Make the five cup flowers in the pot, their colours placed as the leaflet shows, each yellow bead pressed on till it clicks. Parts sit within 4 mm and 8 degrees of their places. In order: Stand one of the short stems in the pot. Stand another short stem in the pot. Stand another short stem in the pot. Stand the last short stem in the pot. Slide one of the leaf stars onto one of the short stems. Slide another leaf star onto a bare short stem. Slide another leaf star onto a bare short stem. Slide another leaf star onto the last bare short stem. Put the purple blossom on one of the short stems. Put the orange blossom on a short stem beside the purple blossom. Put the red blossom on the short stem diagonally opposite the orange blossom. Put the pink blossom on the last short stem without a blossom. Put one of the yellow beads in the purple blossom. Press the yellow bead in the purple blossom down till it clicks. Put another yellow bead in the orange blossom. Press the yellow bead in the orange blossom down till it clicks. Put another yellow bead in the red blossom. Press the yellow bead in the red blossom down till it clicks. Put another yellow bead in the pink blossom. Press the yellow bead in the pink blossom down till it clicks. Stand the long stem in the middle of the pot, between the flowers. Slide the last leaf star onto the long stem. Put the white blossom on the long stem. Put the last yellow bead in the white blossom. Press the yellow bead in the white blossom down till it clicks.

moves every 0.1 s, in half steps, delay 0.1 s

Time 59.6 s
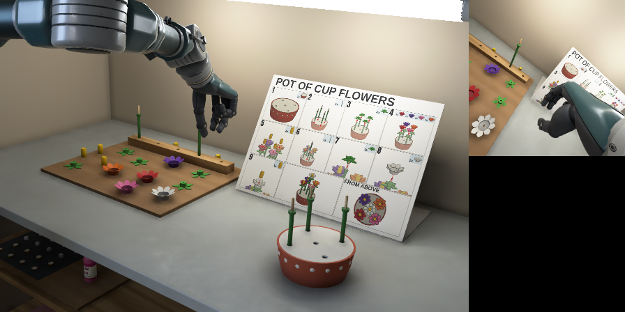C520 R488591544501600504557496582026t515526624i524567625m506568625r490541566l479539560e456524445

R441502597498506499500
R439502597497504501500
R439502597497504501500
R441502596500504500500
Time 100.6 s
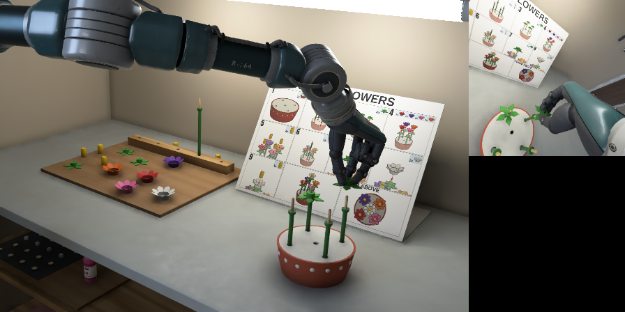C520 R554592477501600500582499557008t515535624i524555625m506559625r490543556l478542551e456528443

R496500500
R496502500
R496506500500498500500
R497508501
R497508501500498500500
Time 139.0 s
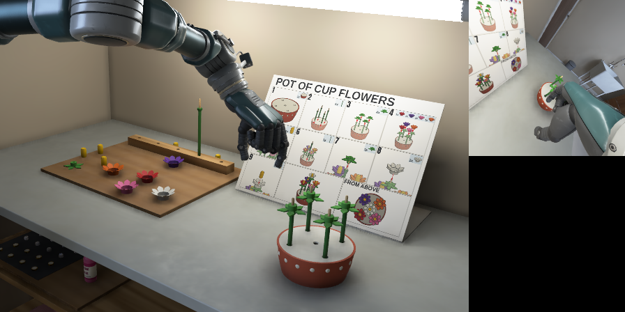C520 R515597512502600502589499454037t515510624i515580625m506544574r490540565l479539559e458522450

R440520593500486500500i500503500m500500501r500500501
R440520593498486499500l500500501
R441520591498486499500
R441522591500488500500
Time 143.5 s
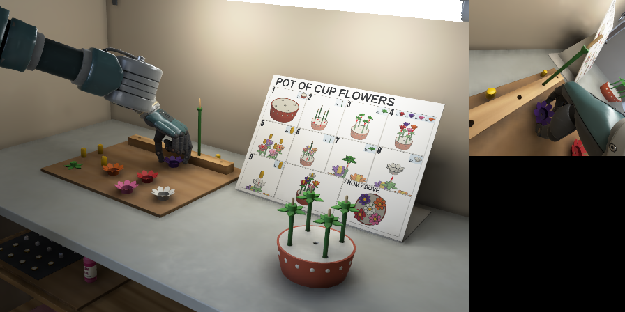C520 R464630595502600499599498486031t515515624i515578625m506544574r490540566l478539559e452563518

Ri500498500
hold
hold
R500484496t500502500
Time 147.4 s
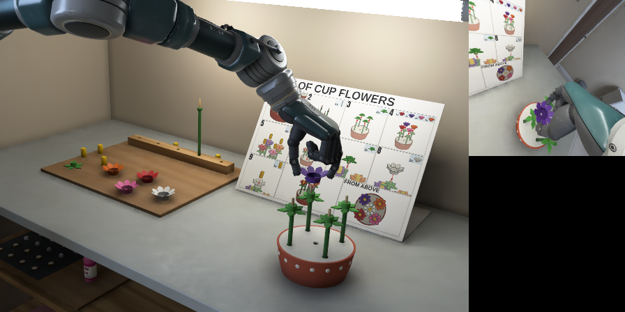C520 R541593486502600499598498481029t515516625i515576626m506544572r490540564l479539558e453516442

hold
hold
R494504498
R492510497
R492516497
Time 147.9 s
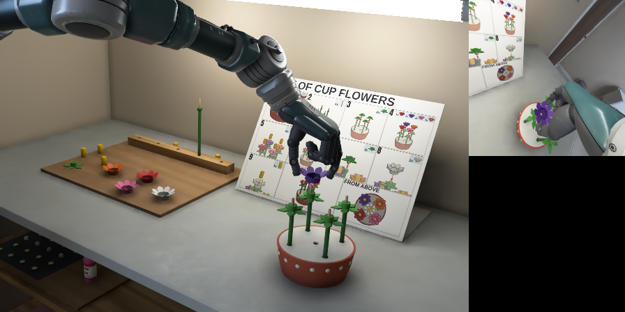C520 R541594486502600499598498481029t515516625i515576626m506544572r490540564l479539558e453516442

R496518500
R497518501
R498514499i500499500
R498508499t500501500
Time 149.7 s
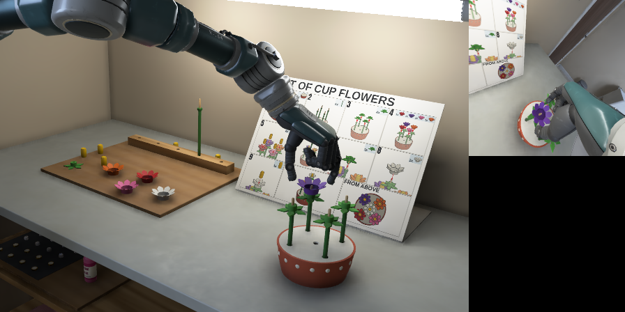C520 R539594487502600499598498481038t515511625i515582626m506544574r490540566l479539559e453516441

R438482547500480500500e490492486
R420500562500472500500e488492485
R413510568500466500500
R415516569500464500500
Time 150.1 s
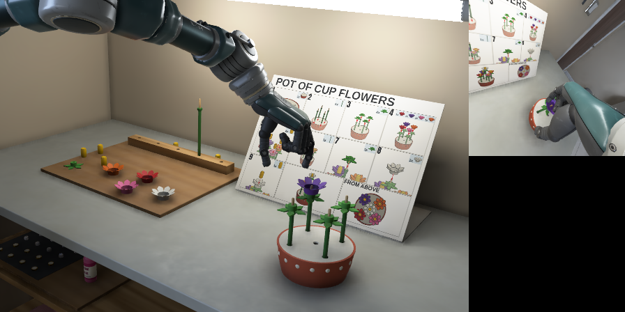C520 R526593497502600499600498496038t515510625i515583626m506544574r490540566l479539559e451514438

R421518565500464500500
R424518561499462502500
R427516558501462503500
R429516555502462501500
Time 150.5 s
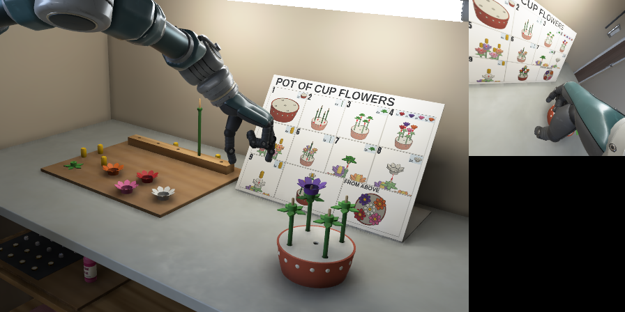C520 R509597512502600500596498526038t515510625i515583626m506544574r490540566l479539559e450513437

R431516553500462500500
R434516552500462500500
R436514553500462500500
R434514550500462500500
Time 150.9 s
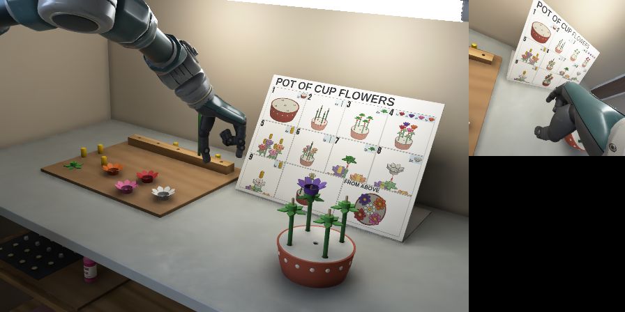C520 R495600523502600500586498551038t515510625i515583626m506544574r490540566l479539559e451514439

R434514550502462501500
R437514549502462501500
R440514548499462502500
R437514549499462502500
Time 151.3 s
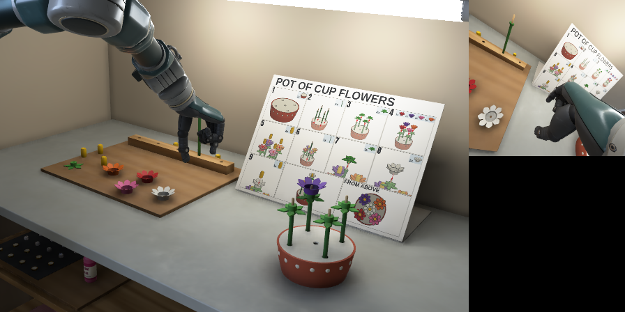C520 R482603534502600501568498573038t515510625i515583626m506544574r490540566l479539559e454516442

R437516549500462500500
R436514551502462501500
R434514550502462501500
R434514550500462500500
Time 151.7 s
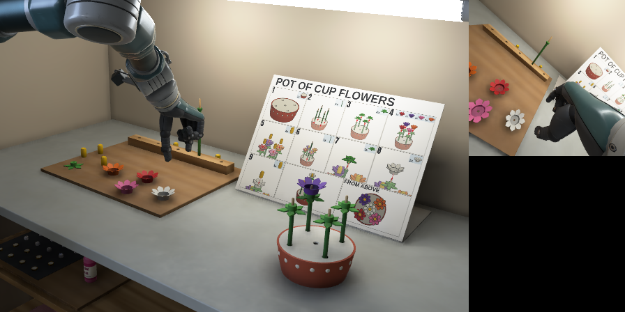C520 R469606544501600502546498589038t515510625i515583626m506544574r490540566l479539559e457519448

R432516552500464500500
R431516553500464500500
R428516557500462500500
R425518558500462500500
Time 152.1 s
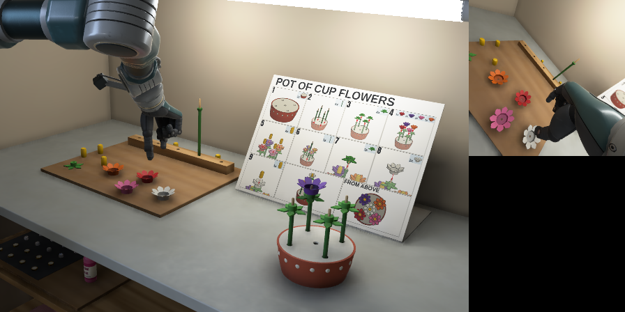C520 R455610556501600501521498598038t515510625i515583626m506544574r490540566l479539559e461527456

R422520561502462501500
R419520564502464501500
R416524565500466500500
R419528564500470500500e506556575
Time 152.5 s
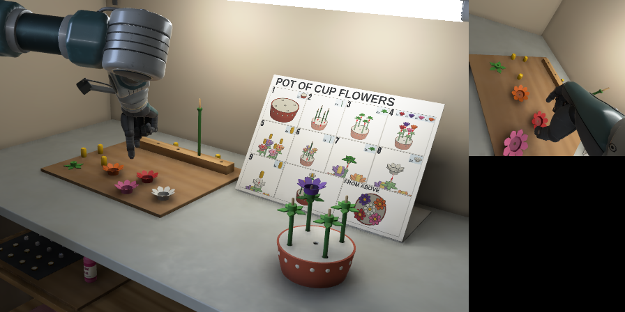C520 R441614567500600502497498600038t515510625i515583626m506544574r490540566l479539559e464536466

R431530553502478501500
R447532540502484501500
R467532520
R485524507500496500500
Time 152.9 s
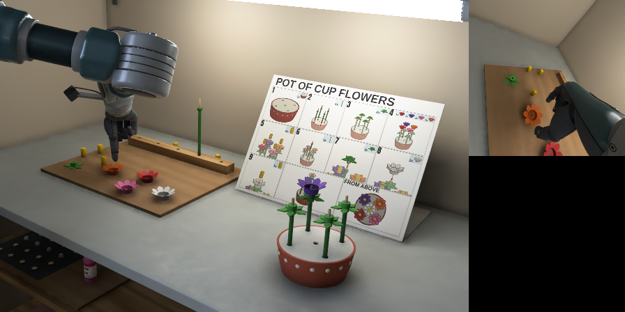C520 R428621578500600502482498598038t515510625i515583626m506544574r490540566l479539559e464548481

R494512500
hold
R498498499
hold
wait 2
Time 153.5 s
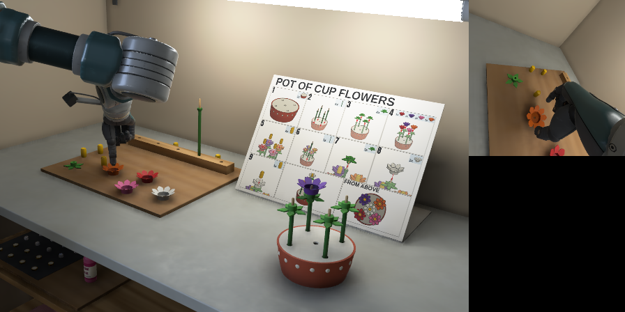C520 R428623578500600502481498598038t515510625i515583626m506544574r490540566l479539559e464549482

hold
R499498497
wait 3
R495508496
R494520493
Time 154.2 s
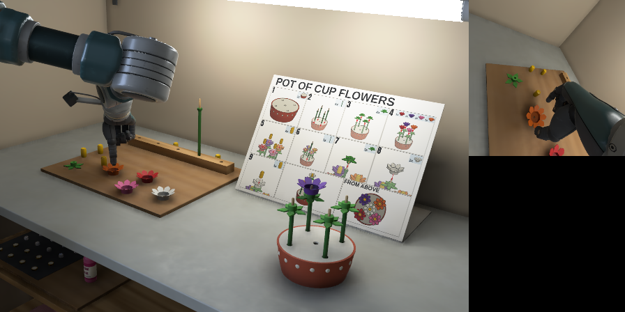C520 R428623578500600502481498598038t515510625i515583626m506544574r490540566l479539559e464549481

R494530493
R495530496
R494524498
R494514498
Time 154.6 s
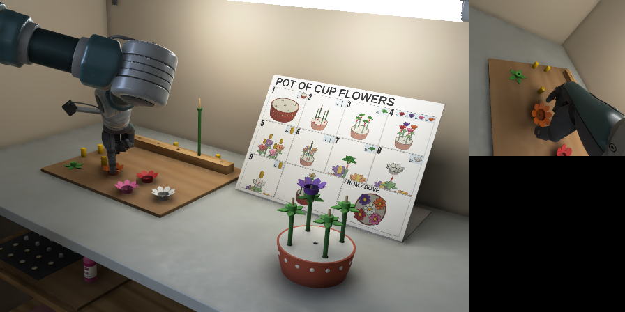C520 R427629577500600502481498598038t515510625i515583626m506544574r490540566l479539559e464551482

R496506499
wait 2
Rt500502500i500498500
Rt500505500i500496500
Ri500496500
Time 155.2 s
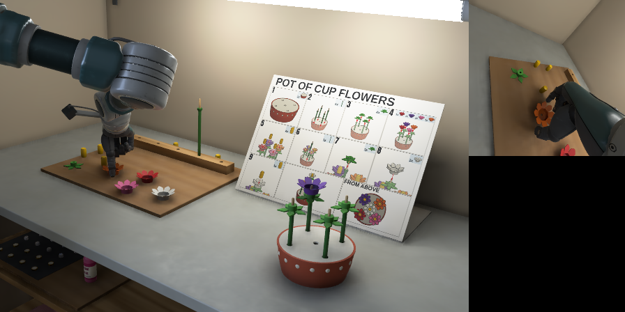C520 R427630577499600502481498598038t515511625i515583626m506544574r490540566l479539559e464551482

Ri500495500
Rt500503500i500496500
Rt500501500i500498500
Ri500498500m500500499r500500499l500500499
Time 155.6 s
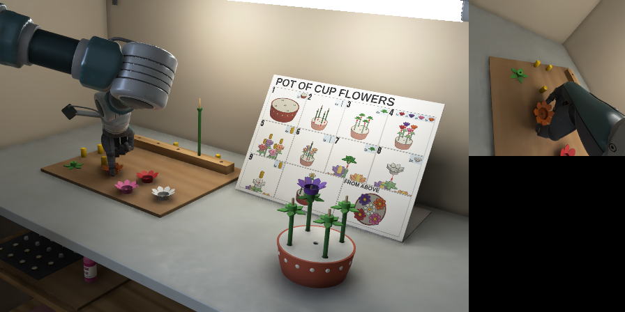C520 R427630577500600502481498598031t515515625i515577626m506544574r490540566l479539559e464551482

Rt500501500
hold
Rt500503499i500498499m500500499r500500499
hold
R499496497i500498500
R501484496
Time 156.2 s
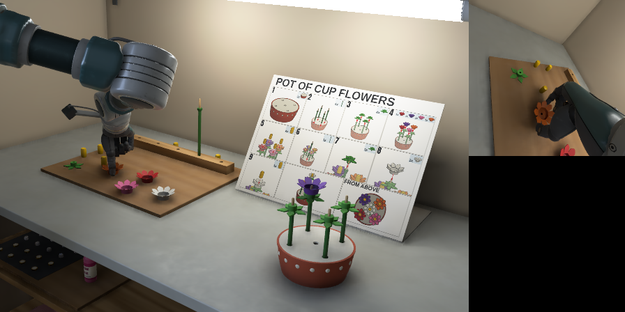C520 R427630577500600502481498598030t515516624i515577625m506544572r490540565l479539558e464551482

R505470491500502500500
R526458476500508500500t500501500
R548452456500514500500
R569454440500520500500
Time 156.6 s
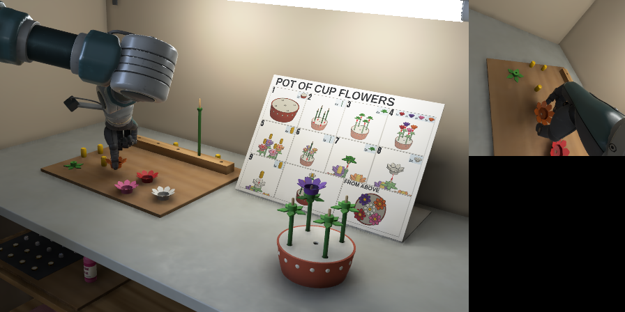C520 R431624574500600502485498599029t515516624i515577626m506544572r490540565l479539558e464548479

R577462435500524500500
R583468432500530500500
R583470432500532500500
R581472432500534500500
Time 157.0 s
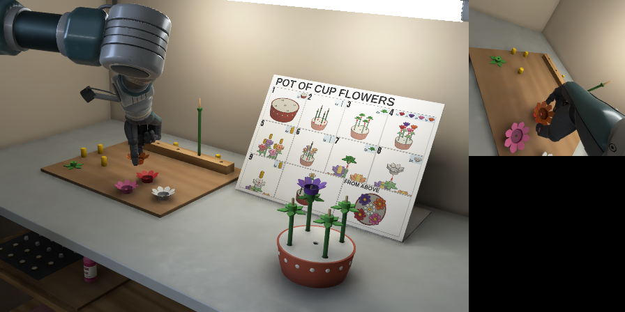C520 R450615559500600502507498600029t515516624i515577626m506544572r490540565l479539558e463531460

R580474434498536499500e479448441
R579474435498538499500
R577474437500538500500
R572476437500538500500
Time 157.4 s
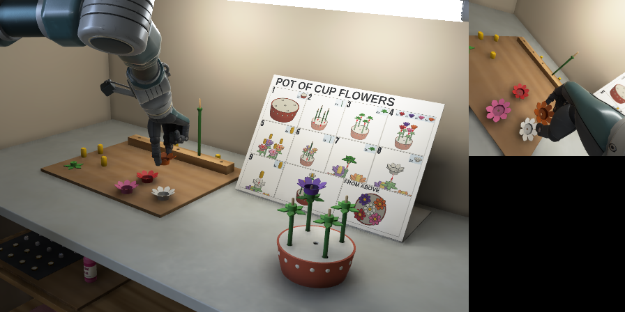C520 R466611547500600502530498595029t515516624i515577626m506544572r490540565l479539558e459523452

R571476441501538498500
R570476443499538497500
R570476443498538499500
R568478444500538500500
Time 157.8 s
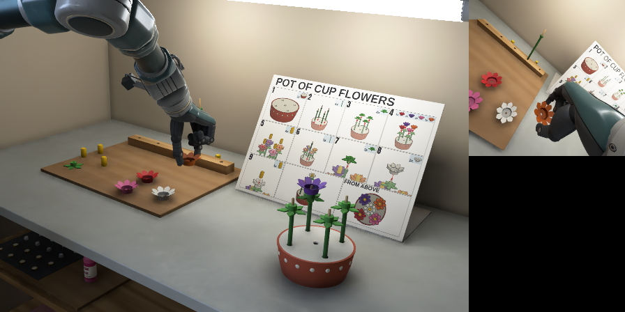C520 R481606535501600502554498584029t515516624i515576626m506544572r490540565l479539558e455516444

R568478444500538500500e483488477
R568478444498538499500
R568476444498538499500
R568476444500538500500
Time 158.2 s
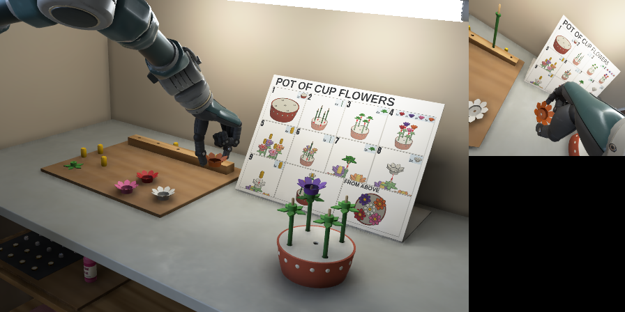C520 R498601521501600501577499563029t515516624i515576626m506544572r490540565l479539558e450511438

R570476445500538500500
R570476443501538498500
R573476442499538497500
R573476440498538499500
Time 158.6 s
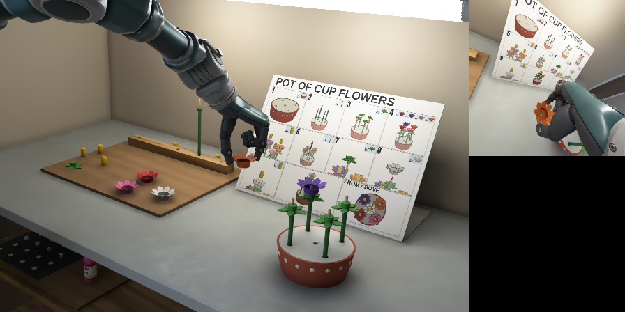C520 R513596509501600501592498540029t515516624i515576626m506544572r490540565l479539558e448509437

R575476440498538499500e505508504
R579474437500538500500t500502500i500498499
R581472436500536500500
R583474432498534499500
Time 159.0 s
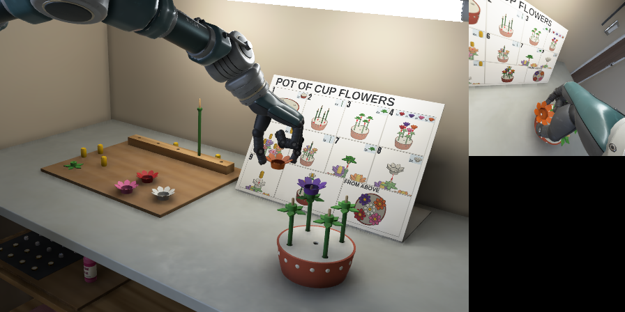C520 R530591496501600501599499514029t515516624i515576625m506544572r490540565l479539558e449510438

R583476432498534499500
R583482432501530498500
R579490435501526498500
R564508447498520499500
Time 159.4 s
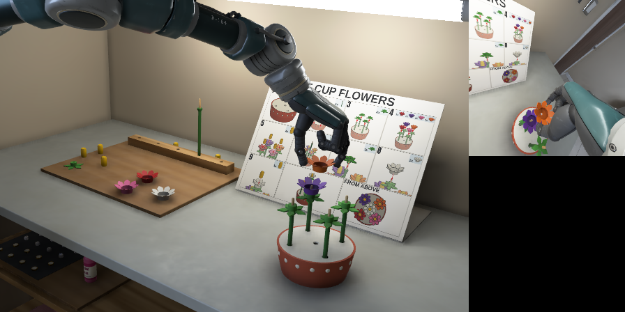C520 R548587482501600500600499492029t515516624i515576625m506544572r490540565l479539558e453514442

R548522462498514499500
R527528480
R510522491
R499512497
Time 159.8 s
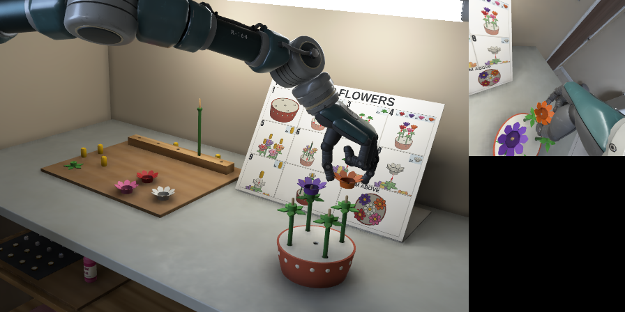C520 R555593477501600500599499486029t515516624i515576625m506544572r490540565l479539558e456519446

R496502499501502498500
R496500500
hold
hold
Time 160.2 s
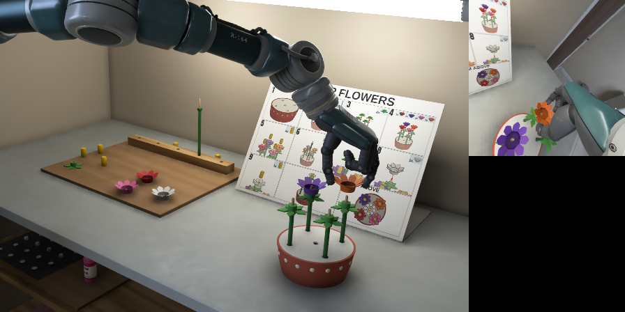C520 R555593476501600500599499485029t515516624i515576625m506544572r490540565l479539558e456519446

R497504503498504499500
R497508503498508499500
R495514502500508500500
R496514500
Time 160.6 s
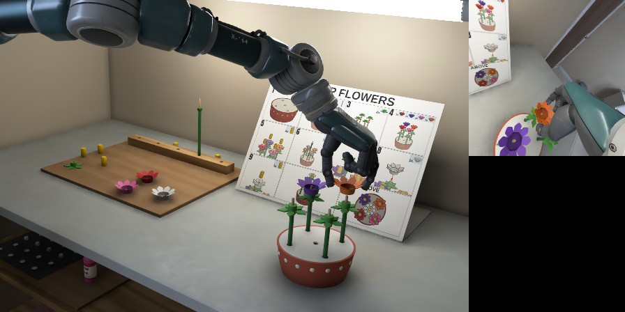C520 R555595477501600499598499481029t515516624i515576625m506544572r490540565l479539558e457519448

R496514499
R496514499
R496512500
R497508501t500501500
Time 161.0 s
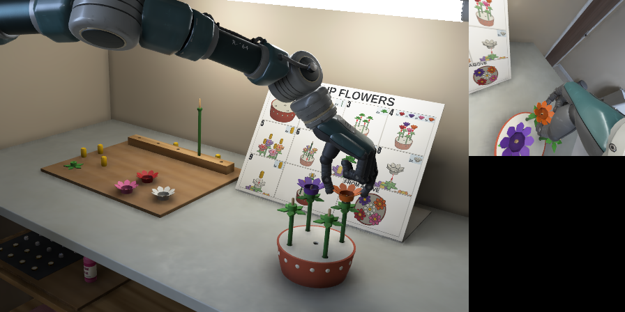C520 R555598477501600500598499480029t515516624i515576625m506544572r490540565l479539558e457520448

R497504501i500499500
Rt500499500i500501500
Rt500498500i500502500
Rt500497500i500503500
Rt500497500i500503500
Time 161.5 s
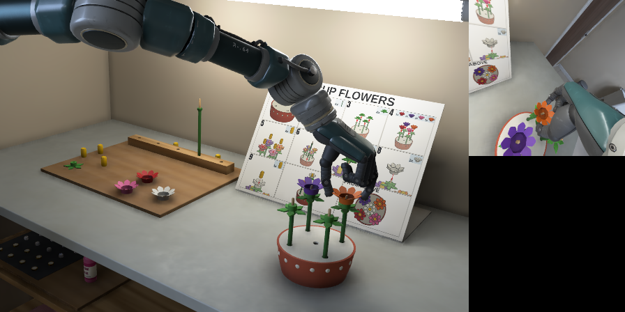C520 R555599477501600500598499480031t515515624i515578625m506544572r490540565l479539558e458521449

Ri500503500m500500501r500500501
Rl500500501
Rm500500502
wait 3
Ri500501500r500500501
R494498500
hold
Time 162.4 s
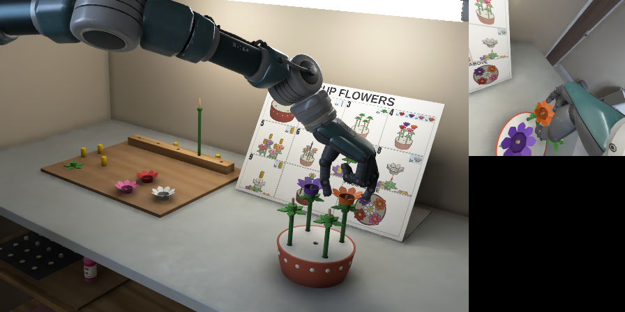C520 R555599477501600500598499480035t515513624i515581625m506544574r490540566l479539559e458520449

R496498500
hold
hold
R496484500
R492468504t500498500i500502500
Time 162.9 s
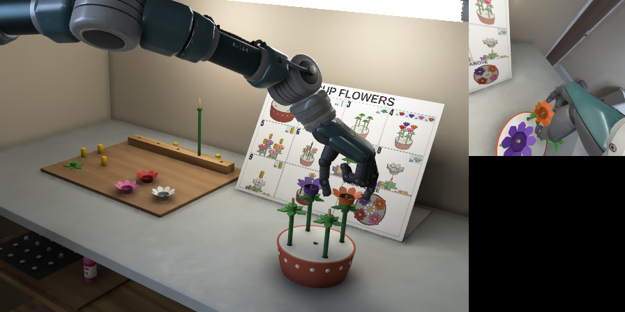C520 R555598477501600500598499480035t515513624i515581625m506544574r490540566l479539559e457520448

R481454512
R464452527500498500500
R441468549500496500500
R424490566500496500500
